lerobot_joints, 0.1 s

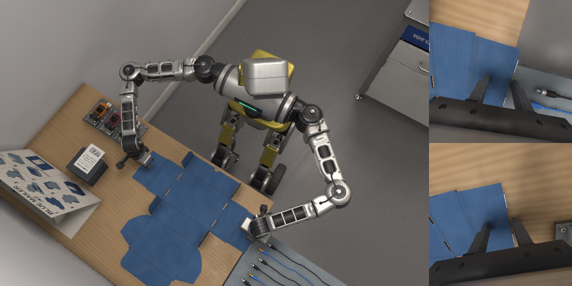R joints 78 63 -86 99 -92 81 -141, 443 -307 15, 1 10 -99, -7 -99 -10, 46. L joints 92 47 -104 92 -84 74 -141, 479 226 15, -1 -10 -99, 7 99 -10, 45. Torso joints 388. Base. Camera 763 269 1615, -32 -21 -92, -50 87 -3
{"right_j1.pos": 78.0, "right_j2.pos": 63.5, "right_j3.pos": -85.6, "right_j4.pos": 99.2, "right_j5.pos": -91.8, "right_j6.pos": 80.8, "right_j7.pos": -140.7, "right_grip.pos": 42, "left_j1.pos": 92.3, "left_j2.pos": 47.5, "left_j3.pos": -104.4, "left_j4.pos": 91.9, "left_j5.pos": -84.1, "left_j6.pos": 73.6, "left_j7.pos": -140.8, "left_grip.pos": 41, "t1.pos": 388.1, "forward.pos": 0.0, "left.pos": 0.0, "turn_left.pos": 0.0}

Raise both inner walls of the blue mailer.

{"right_j1.pos": 78.1, "right_j2.pos": 62.3, "right_j3.pos": -85.5, "right_j4.pos": 99.8, "right_j5.pos": -92.0, "right_j6.pos": 80.9, "right_j7.pos": -138.9, "right_grip.pos": 41, "left_j1.pos": 92.3, "left_j2.pos": 46.2, "left_j3.pos": -104.1, "left_j4.pos": 92.4, "left_j5.pos": -84.1, "left_j6.pos": 73.7, "left_j7.pos": -139.1, "left_grip.pos": 41, "t1.pos": 387.9, "forward.pos": 0.0, "left.pos": 0.0, "turn_left.pos": 0.0}
